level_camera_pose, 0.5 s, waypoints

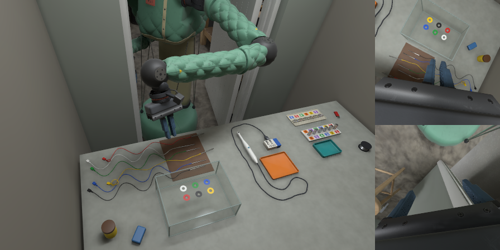R -343 1005 1344, 4 99 -16, 97 -8 -22, 110. L -19 619 546, 26 89 -38, -82 0 -57, 12. Camera 1678, 5 72 69, 100 -6 0
R414751586504599484597492478110 L495655386526589462418500443012

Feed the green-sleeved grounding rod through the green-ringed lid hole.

L476688417527591470427500432012
